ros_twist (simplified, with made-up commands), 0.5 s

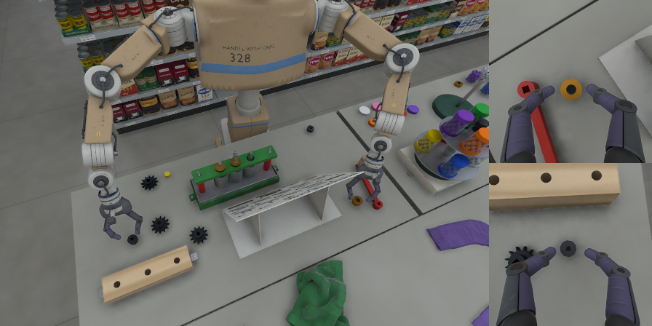R 539 -537 57, 46 4 -89, 9 -100 0, 45, tips 0 -31 146, 0 31 147. L 560 325 43, 45 -15 -88, -32 -95 0, 50, tips 0 34 146, 0 -33 146. Base. Camera 885 -230 944, -52 14 -84, 20 98 3

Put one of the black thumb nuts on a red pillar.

right_twist: {linear: {x: 0.000, y: 0.000, z: 0.000}, angular: {x: 0.00, y: 0.00, z: 0.00}}
right_gripper: {position: 0.046}
right_thumb: {thumb_x: 0.000, thumb_y: 0.000, thumb_z: 0.000}
right_index: {index_x: 0.000, index_y: 0.000, index_z: 0.000}
left_twist: {linear: {x: 0.000, y: 0.000, z: -0.028}, angular: {x: 0.00, y: 0.01, z: 0.00}}
left_gripper: {position: 0.051}
left_thumb: {thumb_x: 0.000, thumb_y: 0.000, thumb_z: 0.000}
left_index: {index_x: 0.000, index_y: 0.000, index_z: 0.000}
cmd_vel: {linear: {x: 0.000, y: 0.000}, angular: {z: 0.000}}
